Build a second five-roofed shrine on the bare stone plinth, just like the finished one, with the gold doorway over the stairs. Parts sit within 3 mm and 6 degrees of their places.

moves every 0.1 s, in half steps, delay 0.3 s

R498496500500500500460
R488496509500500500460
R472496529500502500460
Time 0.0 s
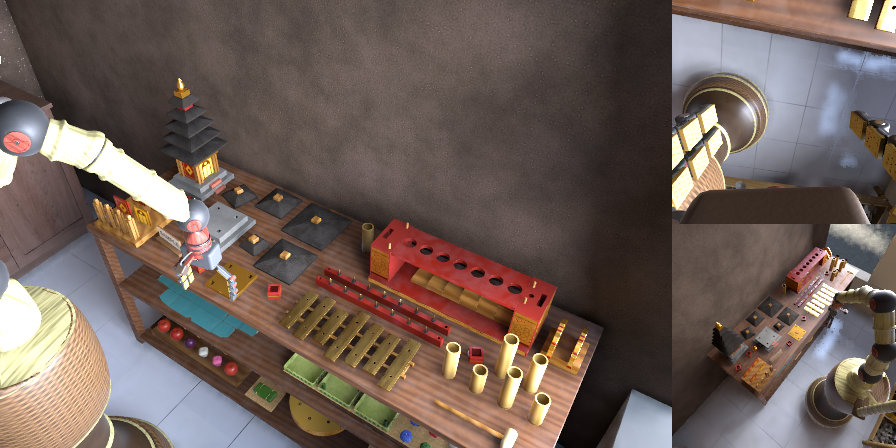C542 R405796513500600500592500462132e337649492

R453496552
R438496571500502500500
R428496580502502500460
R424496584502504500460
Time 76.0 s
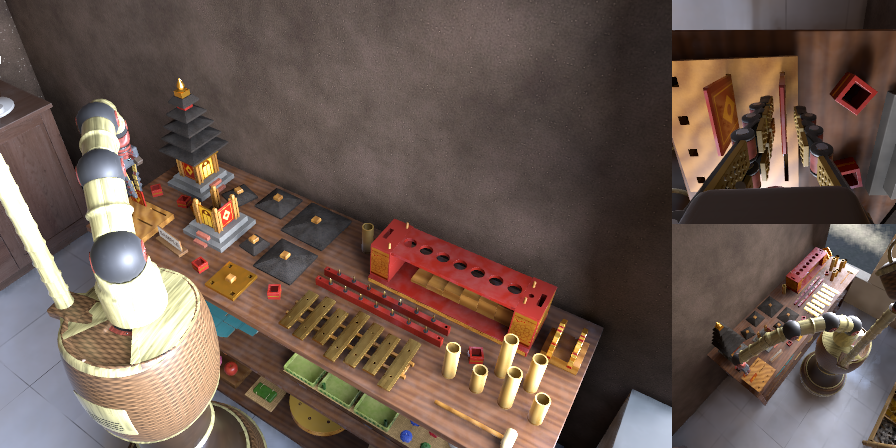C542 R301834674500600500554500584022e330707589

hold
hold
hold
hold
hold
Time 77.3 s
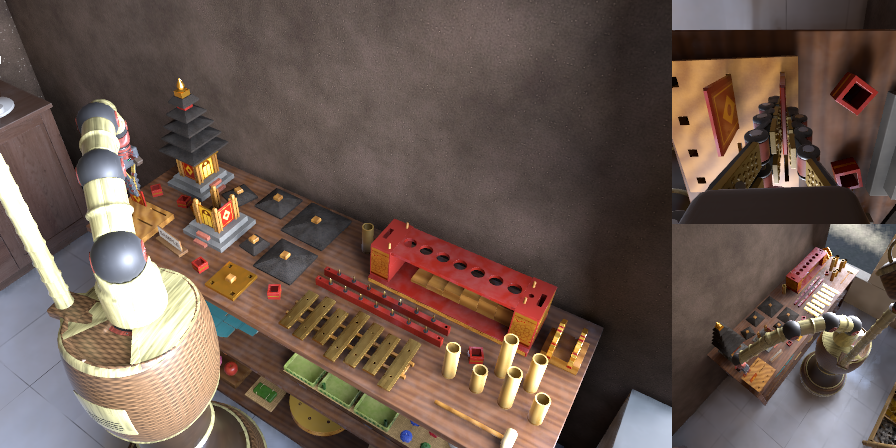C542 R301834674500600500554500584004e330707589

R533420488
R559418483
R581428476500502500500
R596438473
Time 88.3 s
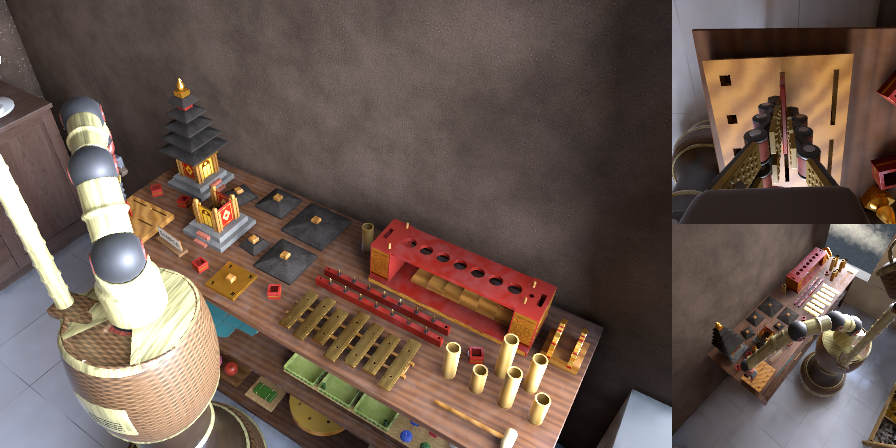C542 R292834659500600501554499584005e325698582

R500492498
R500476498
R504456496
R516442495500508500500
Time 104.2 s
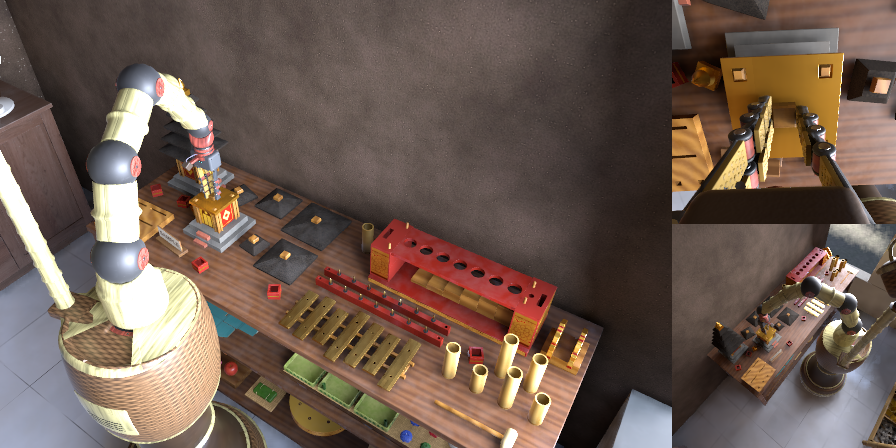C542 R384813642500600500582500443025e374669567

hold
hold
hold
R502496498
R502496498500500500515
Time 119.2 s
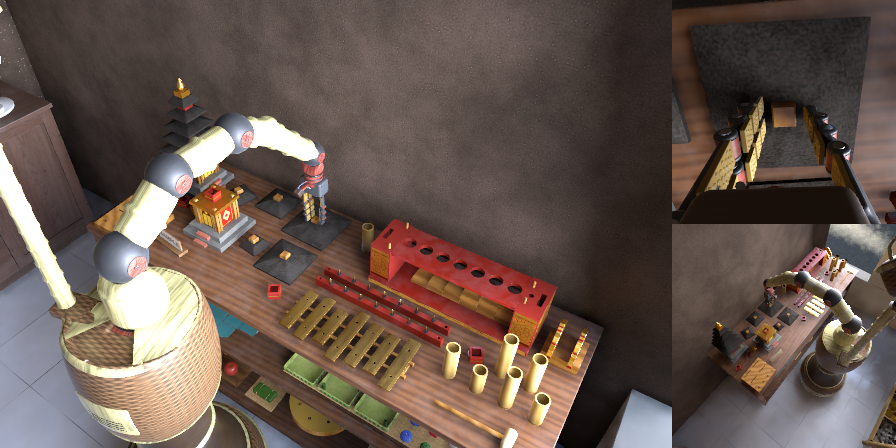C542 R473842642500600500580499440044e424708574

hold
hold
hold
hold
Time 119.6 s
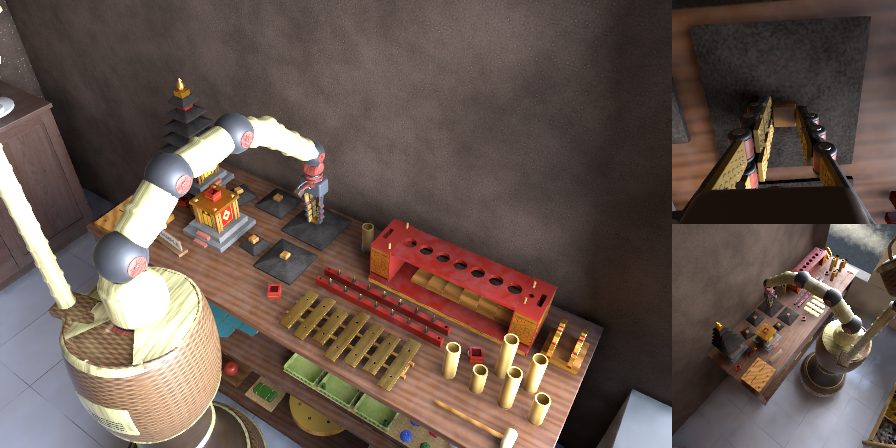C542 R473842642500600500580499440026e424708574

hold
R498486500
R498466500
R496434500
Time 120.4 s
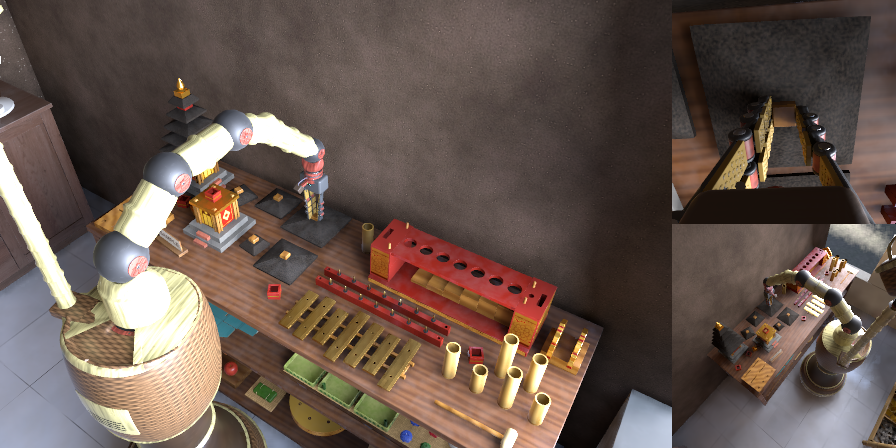C542 R473837642500600500580499440025e423704573

R430406500
R416418500
R406430499
R400440499
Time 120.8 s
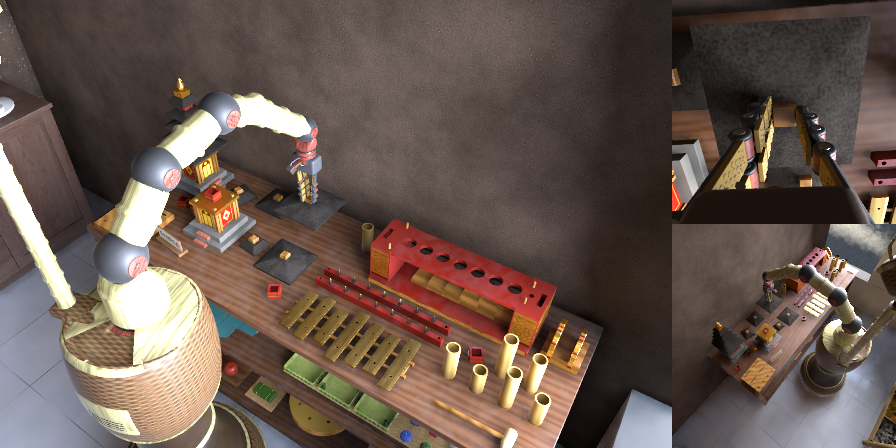C542 R467815642501600500581500441025e416687568

R396450499
R392458498500498502500
R390464498
R390466496
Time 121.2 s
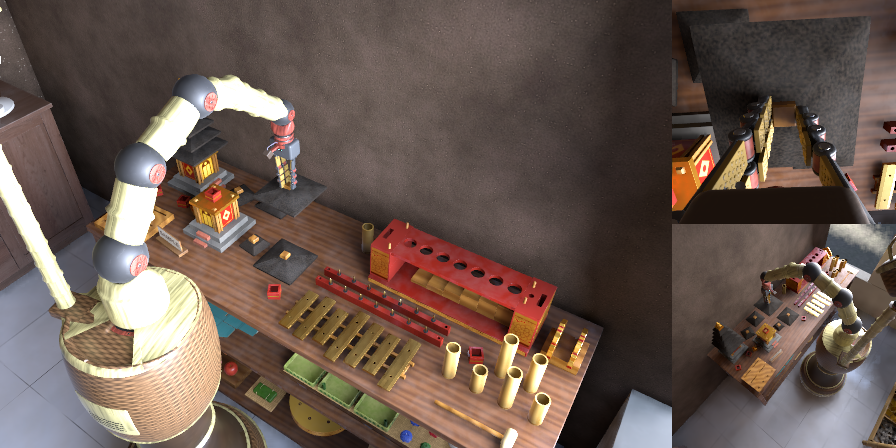C542 R448801642501600500581499441025e404674564

R390468496
R390470498
R388472498
R388478498500498502500
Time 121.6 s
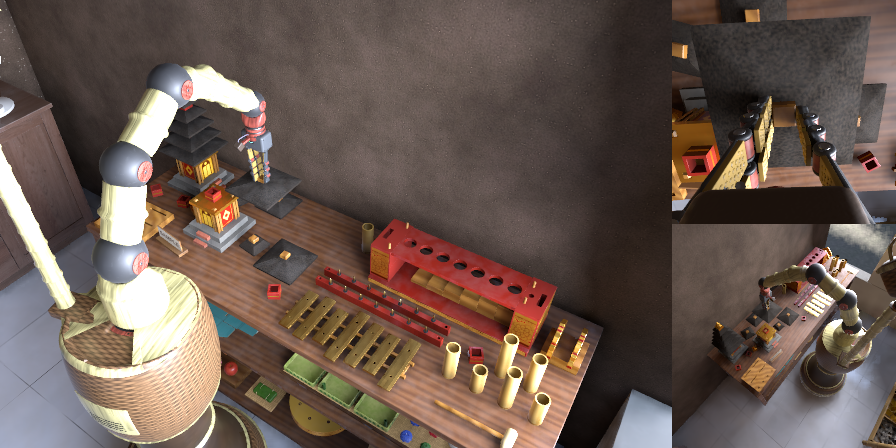C542 R426793642501600500581499442025e392665560

R388486498
R398500497
R416518496
R444532497
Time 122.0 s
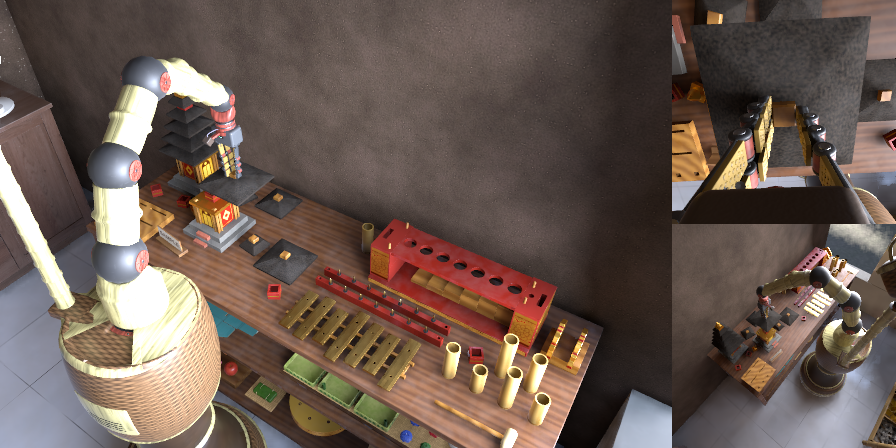C542 R402789642501600500582499442025e380659557

R472540499
R492530498
R500512498
hold
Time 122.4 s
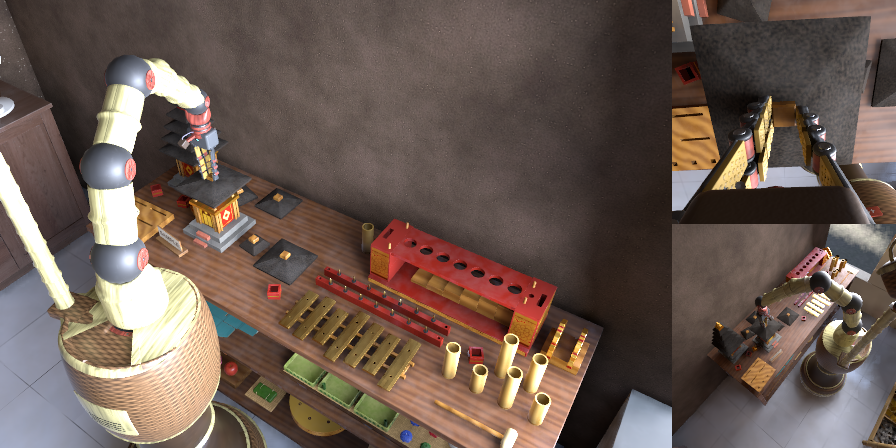C542 R384792641501600500582499443025e373659558

hold
R500496496
hold
R502498496
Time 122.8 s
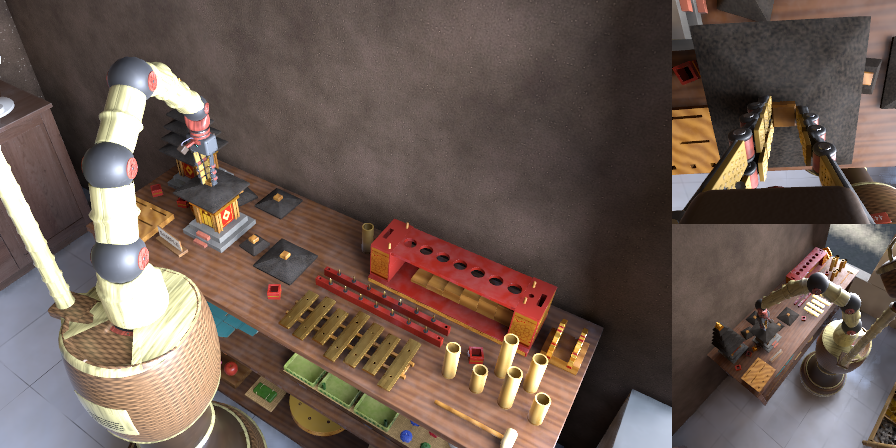C542 R383797642500600500582500442025e372661560

R504496494
hold
hold
hold
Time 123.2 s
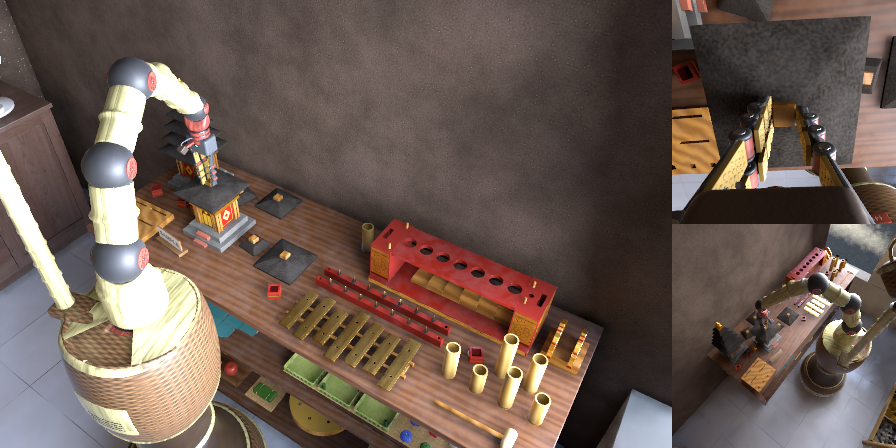C542 R383797642500600500582500443025e372661560

R500496498
R500500498
R502502498
R502504498
R502504498
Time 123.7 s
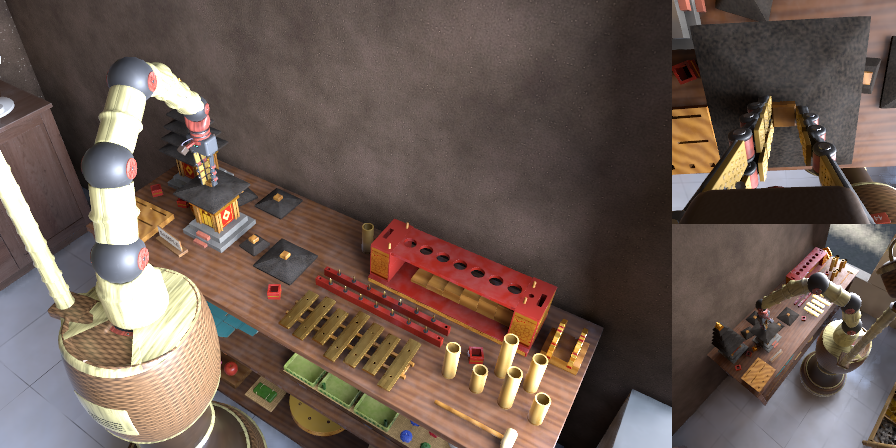C542 R383797641500600500582500442025e373661560

R500506498
R500504498
R500504498
R502504498
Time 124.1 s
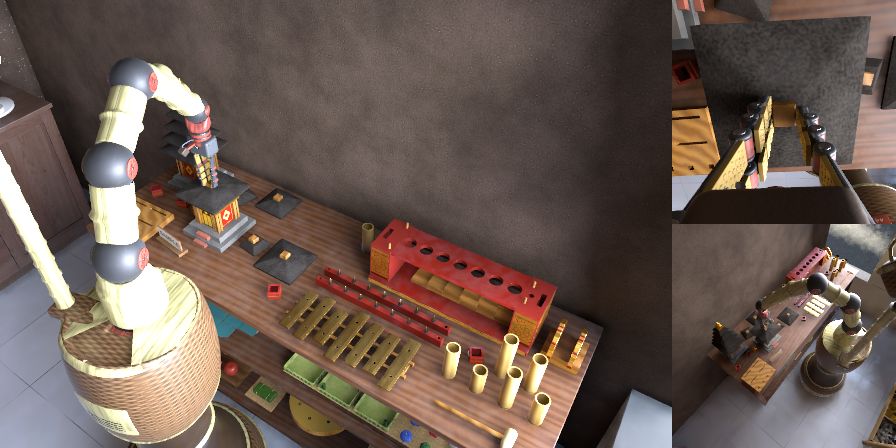C542 R383799641500600500582500443025e373662561

R500496496
hold
hold
R502496498
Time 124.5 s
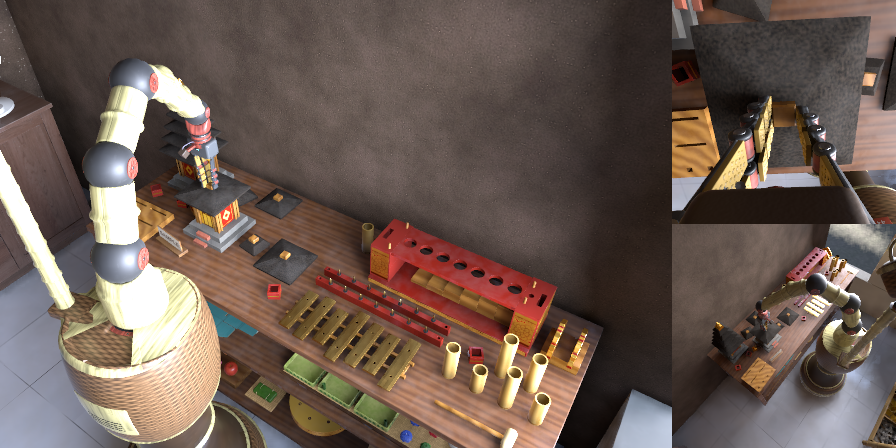C542 R383800641500600500582500442025e373663562

hold
hold
R502496498500500500514
hold
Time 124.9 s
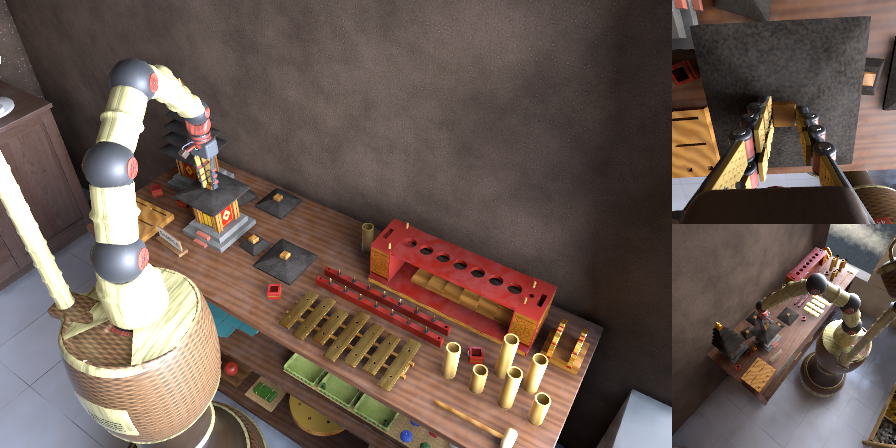C542 R383800641500600500582500443025e373662561

hold
hold
hold
hold
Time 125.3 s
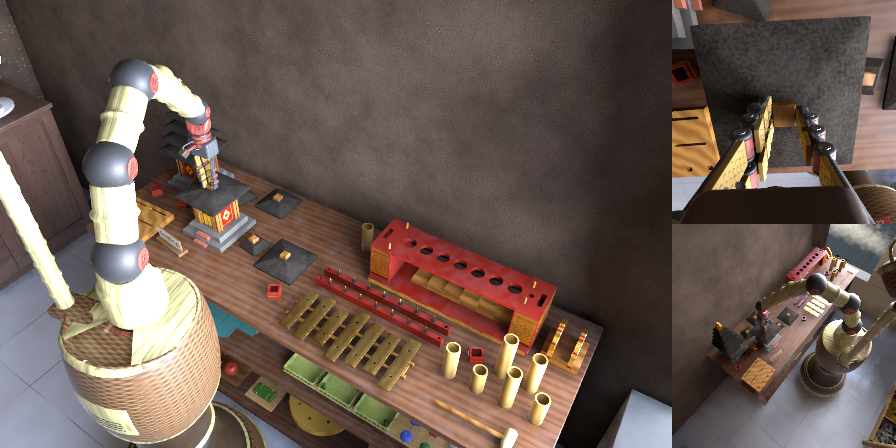C542 R383800641500600500582500443025e373663562

hold
hold
hold
hold
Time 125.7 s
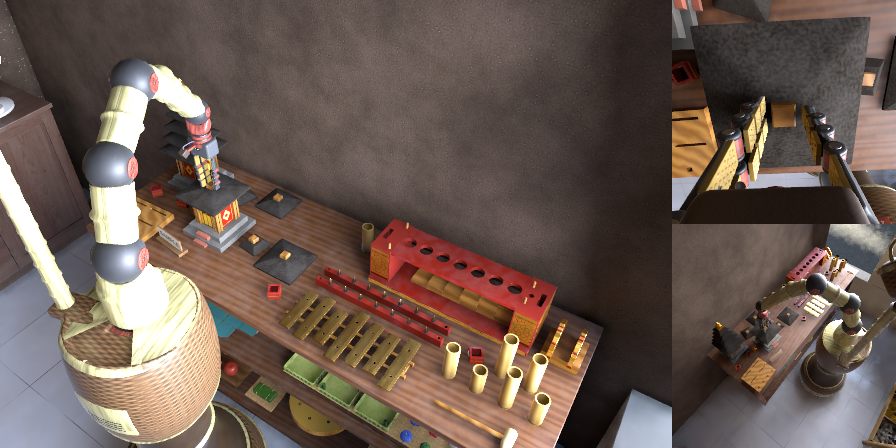C542 R384800641500600500582500443039e373663562

hold
R500494496
hold
R500496498
hold
R500496498500500500507
R500482498
R496462500
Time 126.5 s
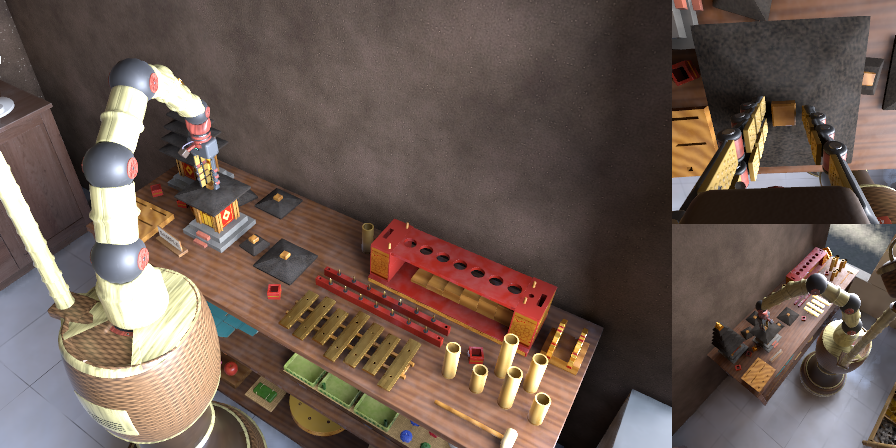C542 R383800641500600500582500443039e373662561

R481454515502496500500
R460462532504494498500
R441480551504492496500
R429492564504490496500
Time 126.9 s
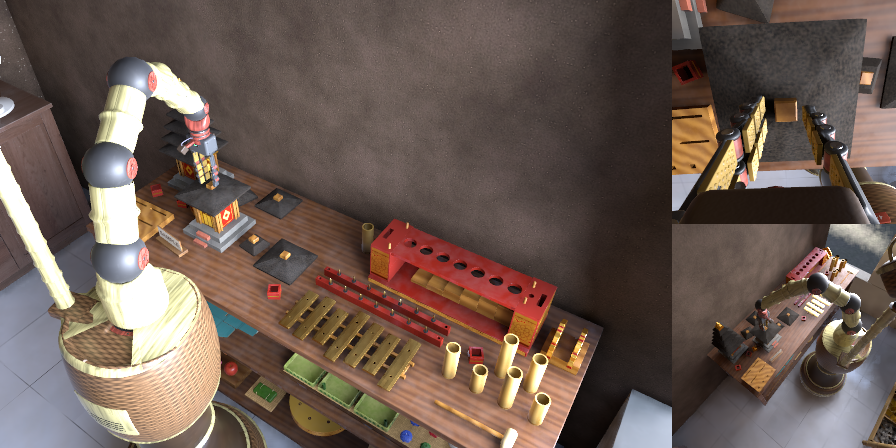C542 R383795642500600500582500443043e372661560

R422500570504488498500
R422506568506488498500
R425518564508488498500
R429532560508486496500
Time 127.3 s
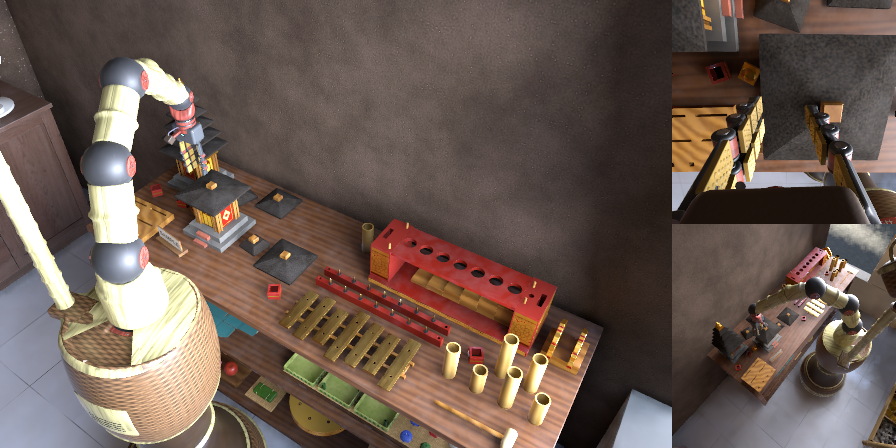C542 R370792654503600503586499448046e366662564

R437552553508486496500
R446570547508486498500
R460584536508486498500
R471594527510488499500
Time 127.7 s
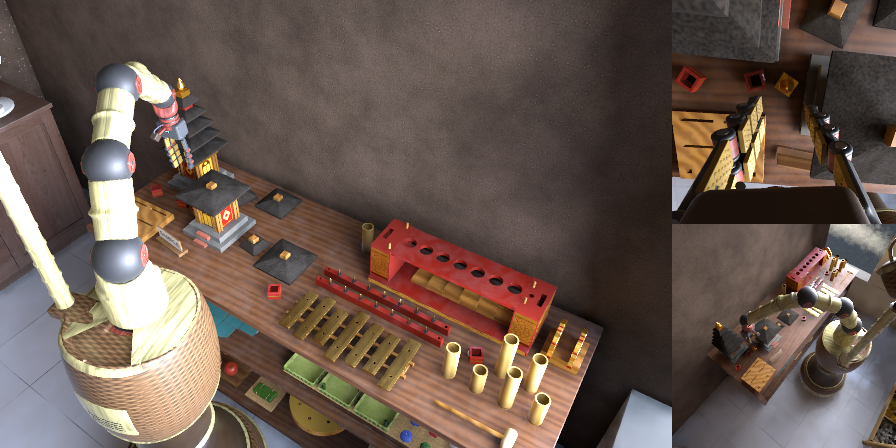C542 R354798668505600507590499457046e358671572

R481598515510488499500
R488598507508488500500
R496584504506490500500
R500564500506494500500
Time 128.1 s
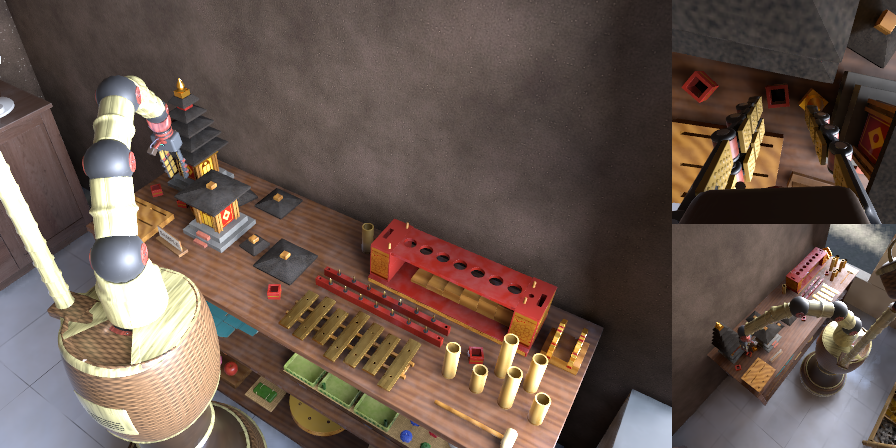C542 R345816676506599512594499465046e353683581

R502536498
hold
hold
R502496496
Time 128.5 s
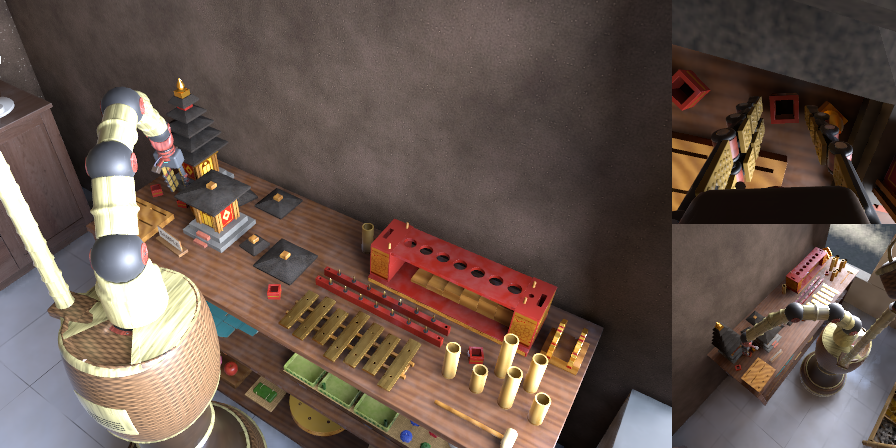C542 R344833677505599516596500470046e351694586

hold
R502512496
R500532496500502500500
R500546494
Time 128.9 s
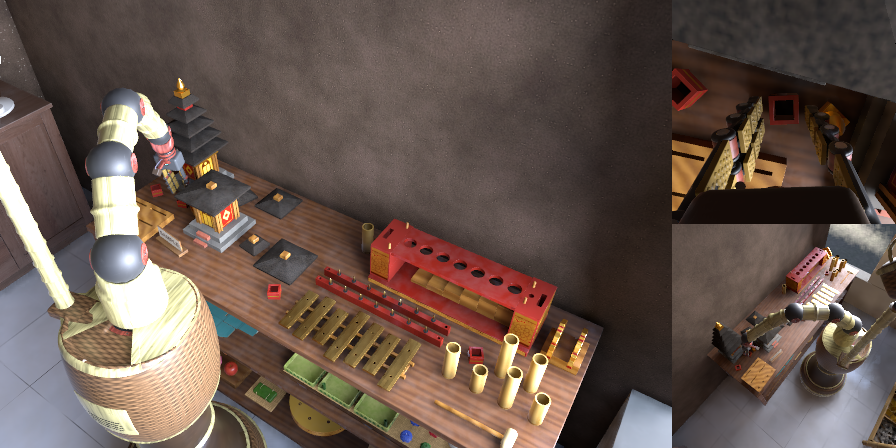C542 R344834676505599516596500470046e351695587

R498548496
R500536498
R500526496
R502510496
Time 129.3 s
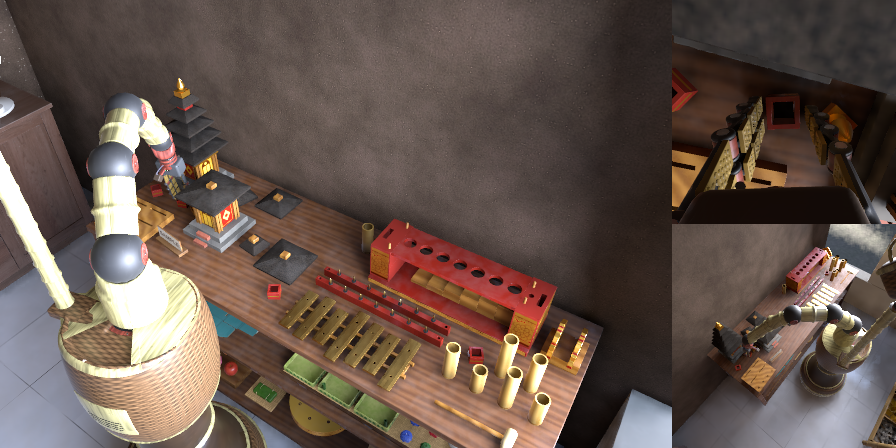C542 R344842676505599516595500470046e351700588

R502502496
hold
hold
R500496498500500500484
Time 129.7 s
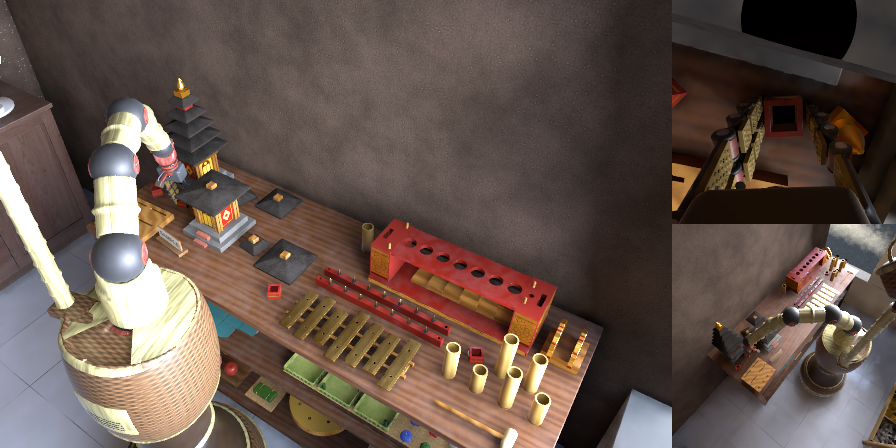C542 R344847676505599516595500470046e350704590

hold
hold
hold
hold
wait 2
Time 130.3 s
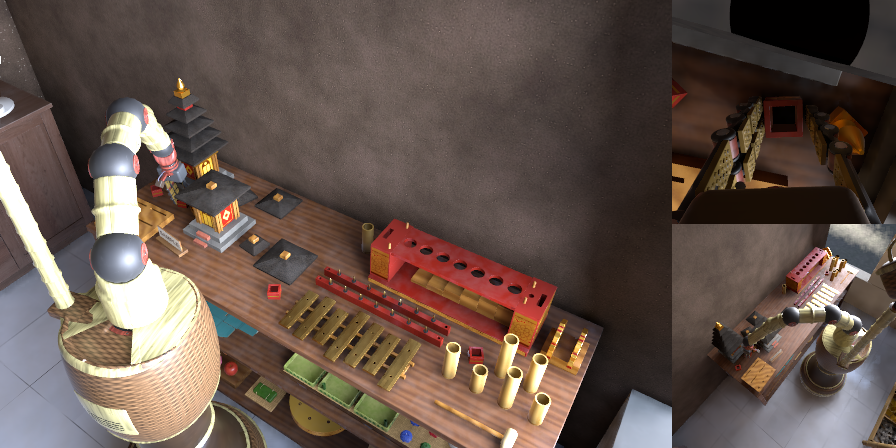C542 R344847676505599516595500470046e350704590

hold
hold
R502484496
R502466496
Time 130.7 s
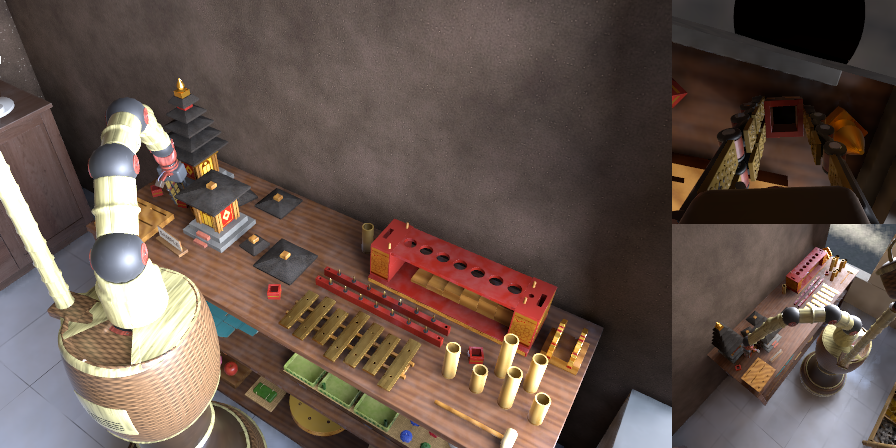C542 R344847676505599516595500470039e350704590

R502436498500502500500
R502412496500506500500
R504394494500512500500
R509390488500516500500
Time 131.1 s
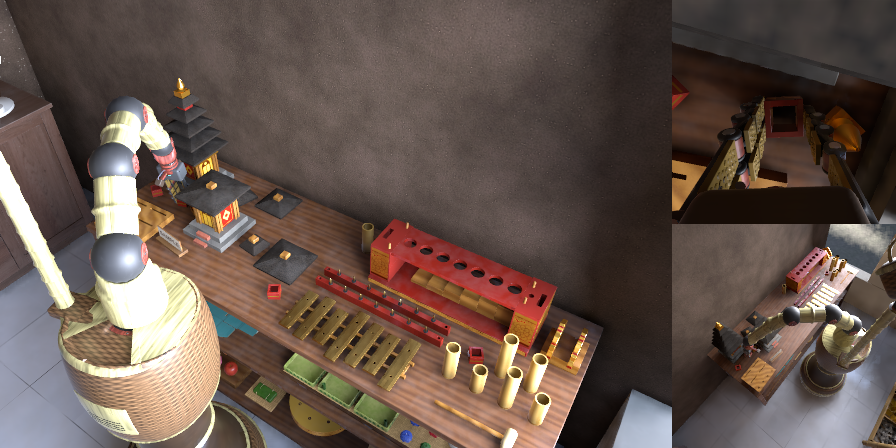C542 R344844676505599516595500470039e351702589

R517390483498518500500
R525392479498518500500
R534396470498518500500
R542402462498520500500
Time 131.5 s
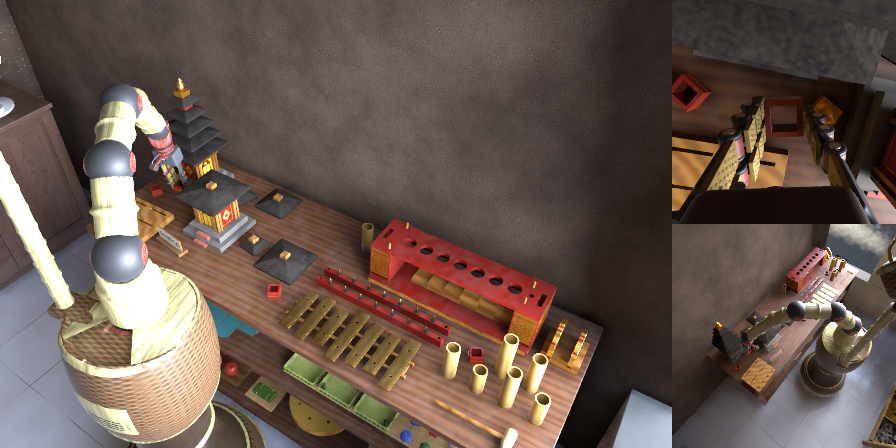C542 R345825675506598516593500463039e351688583

R553414451498518498500
R563426443500516498500
R571442436500514500500
R576454432
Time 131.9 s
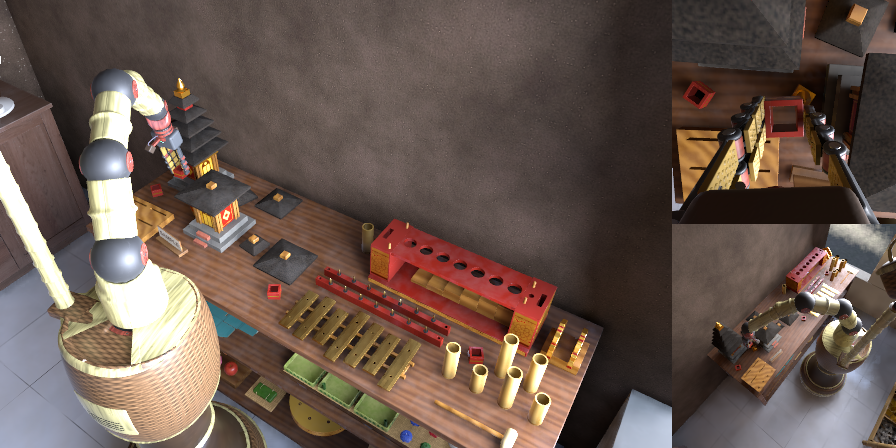C542 R351804670508599515587500451039e355674573

R580466428
R582472426
R576482432
R563494441498502498500
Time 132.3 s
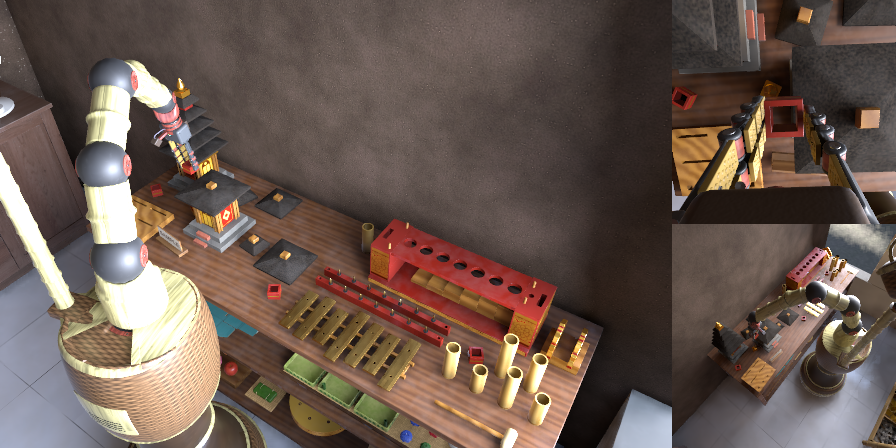C542 R365792657509598515582501443039e361661561

R544512458
R523524479
R508522492
hold
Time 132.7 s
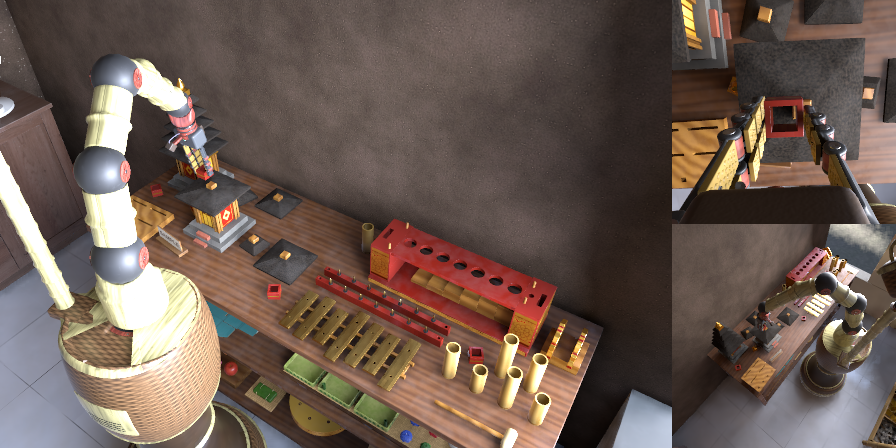C542 R380788644509598515582501443039e368655551

hold
hold
hold
R502500498
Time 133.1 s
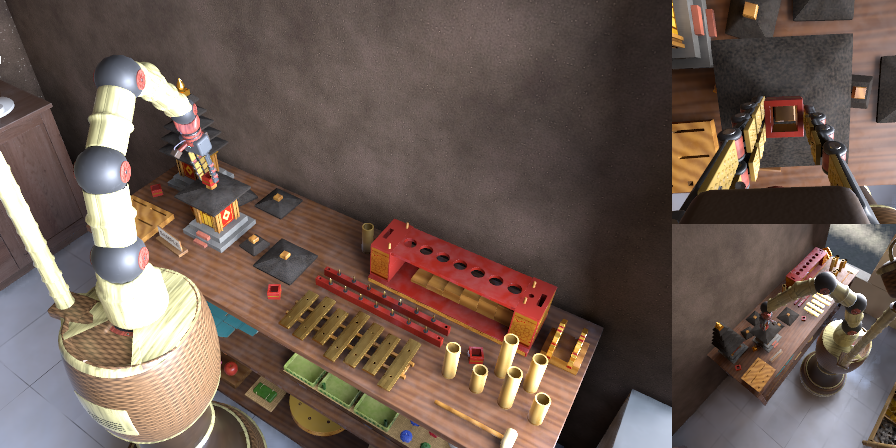C542 R383793641510599514582499442039e369656552

R502504498500498502500
R500506498
R500506496
R500508496
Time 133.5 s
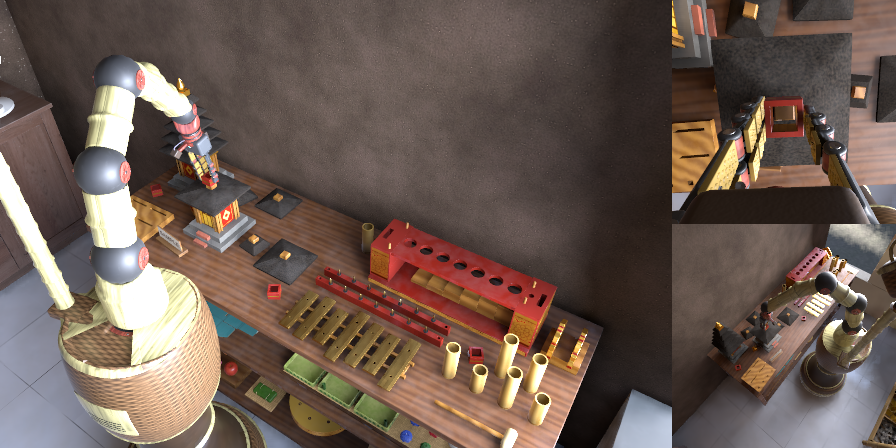C542 R383793641510599514582500442039e369656552

R500508496
R502508498
R502508498
R502508498
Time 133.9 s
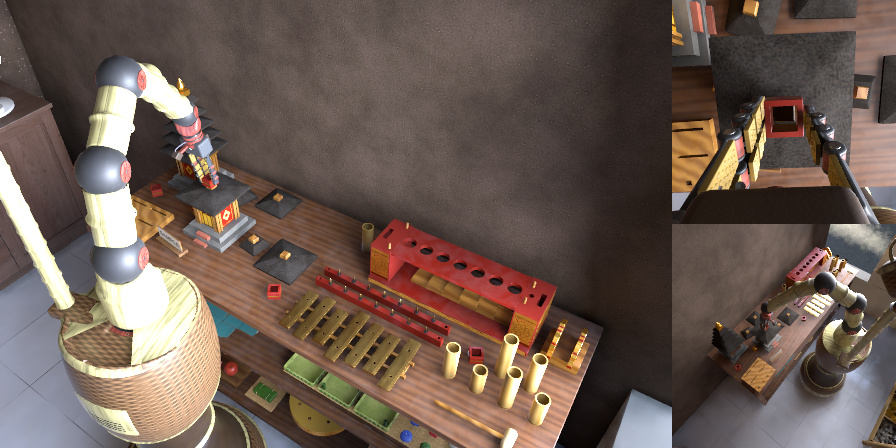C542 R383795641509599514582500443039e369657553

R500506498
R500504498
hold
hold
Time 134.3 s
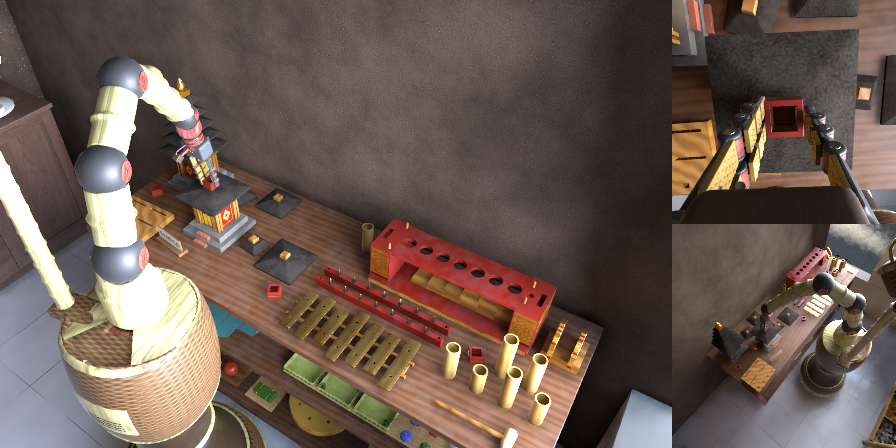C542 R383797641509599514582500443039e369658554

R500500498500500500515
hold
hold
hold
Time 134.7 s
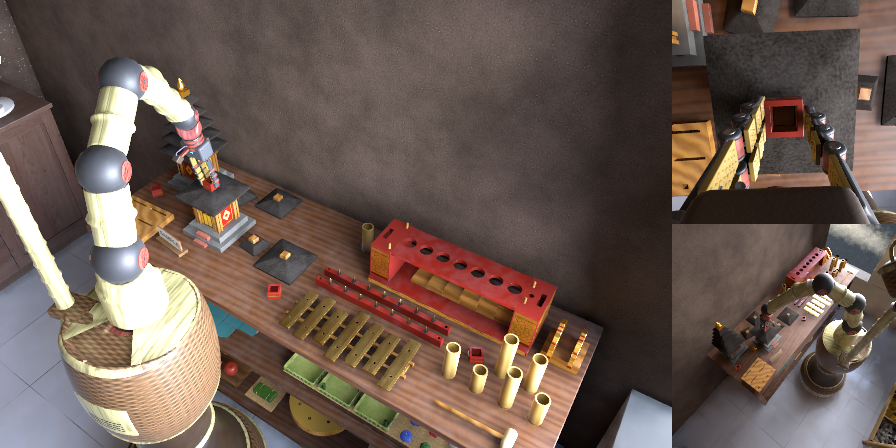C542 R383798641510599514582500443039e369658555

R502498496
hold
hold
hold
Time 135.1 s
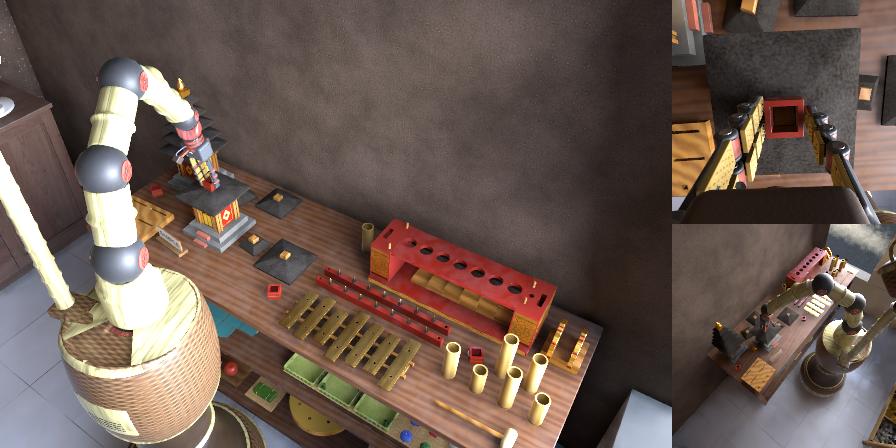C542 R383798641510599513582500443047e369658555

R500496498
hold
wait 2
R502470496500500500497
R506444494
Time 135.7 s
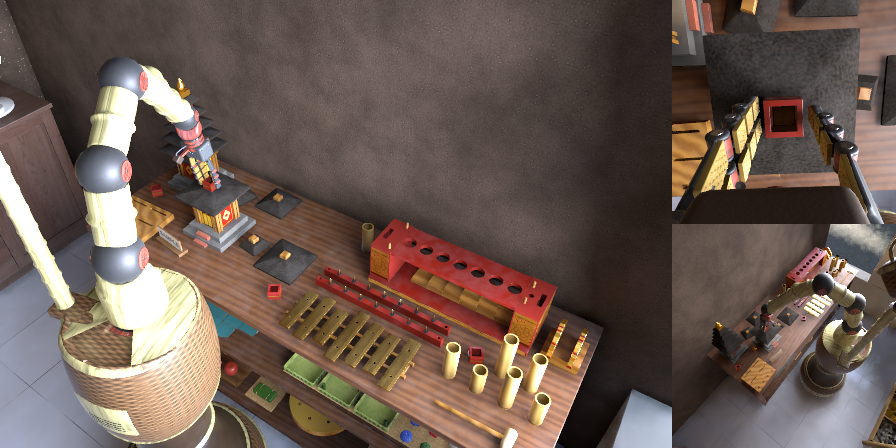C542 R383798641510599514582500443054e369658554

R523440483500500502500
R542462466498500502500
R564488453496500504500
R581508446
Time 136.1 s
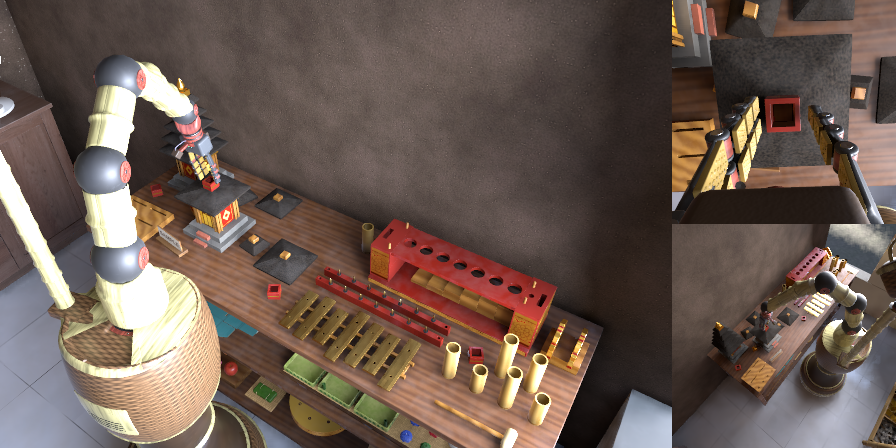C542 R384791641510599514582500443054e369656552

R589526438496502502500
R589534438494502502500
R585540438494500504500
R585544440494500504500
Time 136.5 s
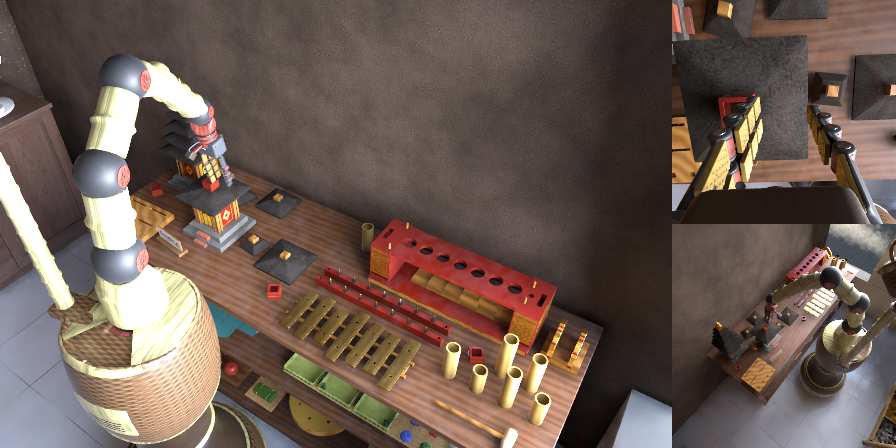C542 R400791630507599511582501443051e377652545

R585544440494500502500
R583546440494500502500
R581548440494500502500
R581550442496502502500
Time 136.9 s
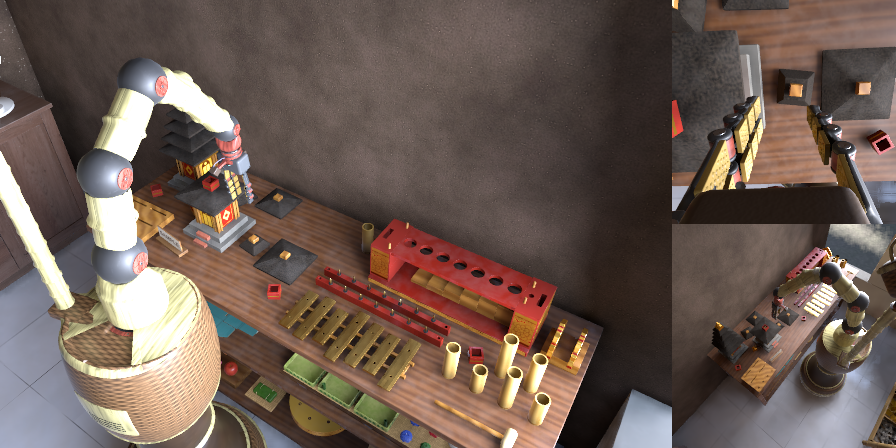C542 R416799619504600508582501443051e384655545

R581554446496502502500
R577560446496500502500
R569568449494500502500
R558572457
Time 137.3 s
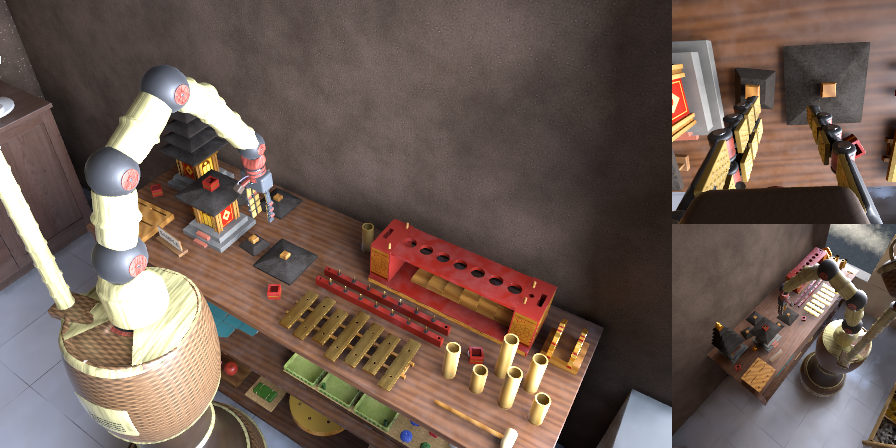C542 R433810607502600504582501442051e395660546

R537564472496500500500
R519550485
R504526494
hold
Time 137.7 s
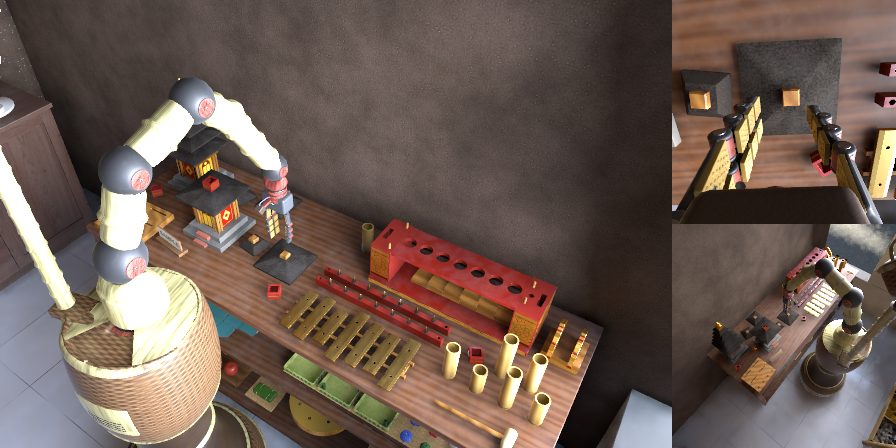C542 R447825598499600501582501442051e408669549

hold
hold
hold
hold
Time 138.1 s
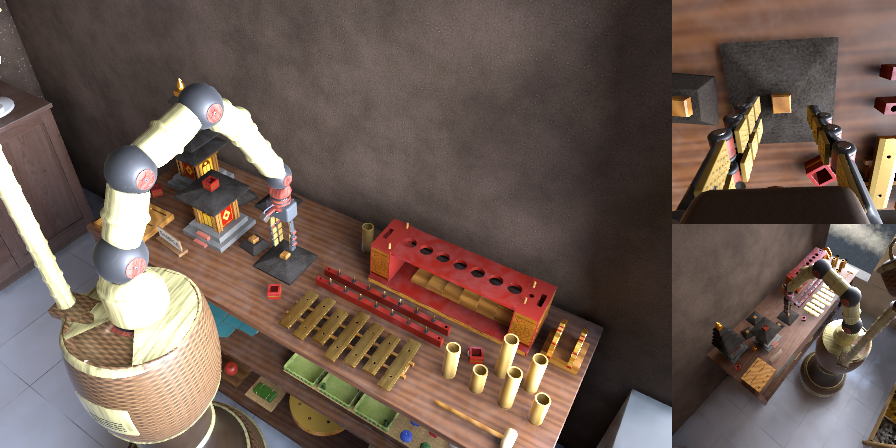C542 R448830597500600500582500442051e412674551

R498498502
hold
hold
hold
R496528498500500500493
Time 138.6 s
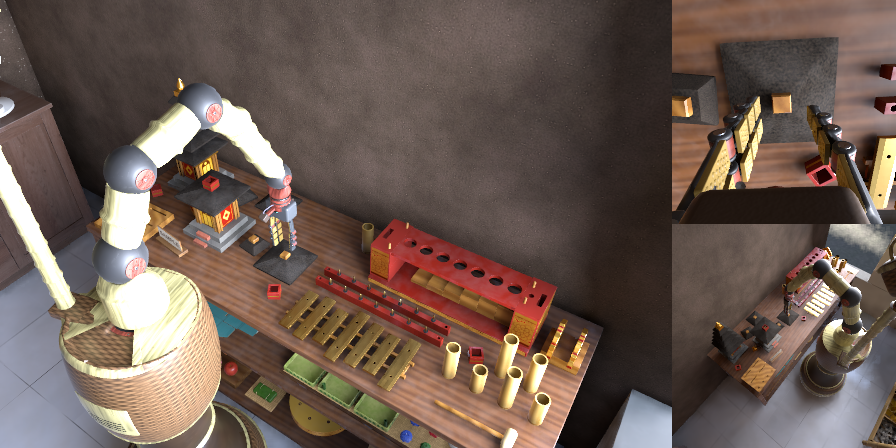C542 R448830597500600500582500442051e412674551

R492558498
R492564496
R498542500
R498518498
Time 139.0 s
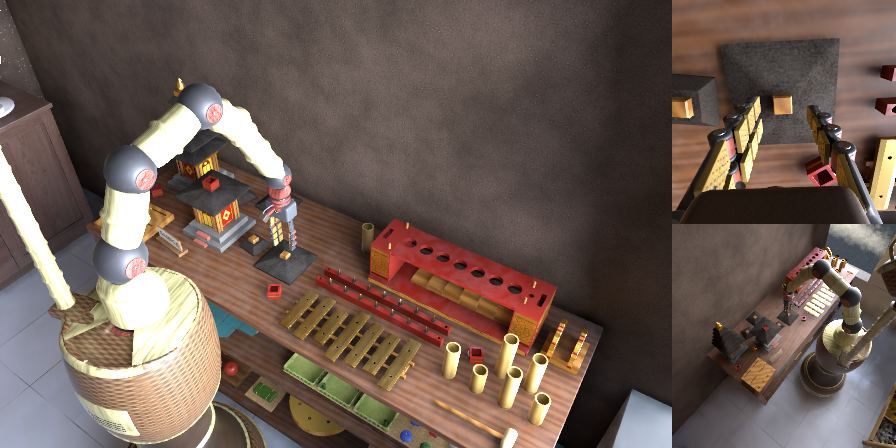C542 R448832598500600500582500442051e412675552

hold
hold
hold
hold
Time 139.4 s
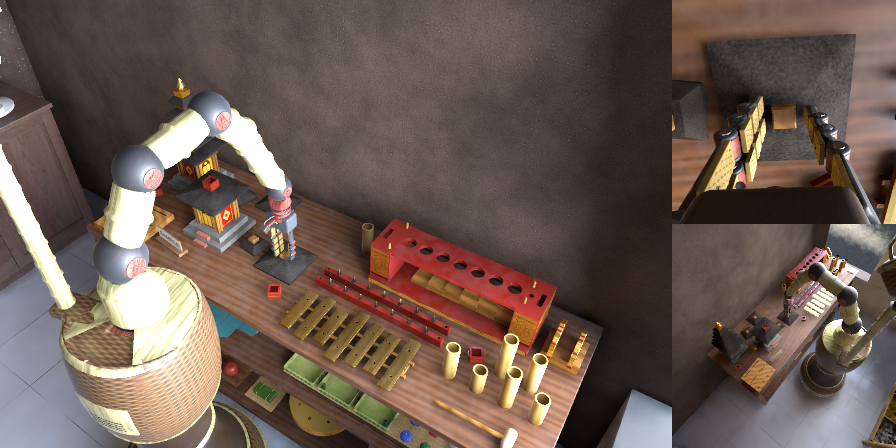C542 R447843597500600499582500443044e415682556

hold
R498496498500498500473
R498496498
hold
hold
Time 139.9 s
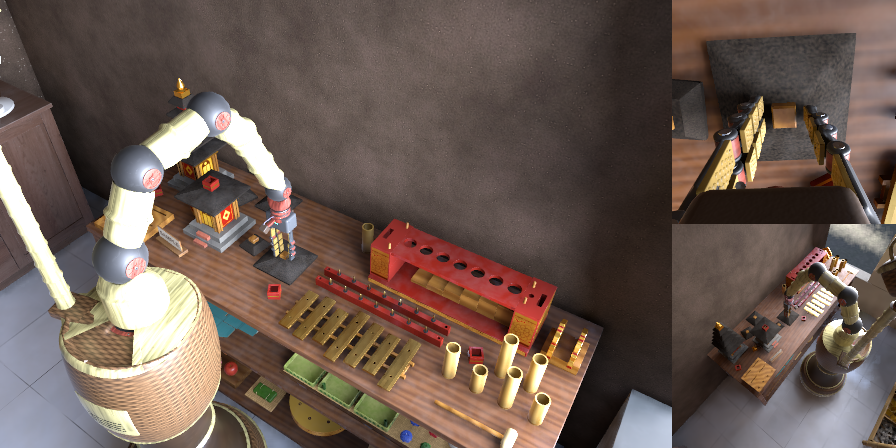C542 R447842597500600500582500442044e415682556

hold
hold
hold
hold
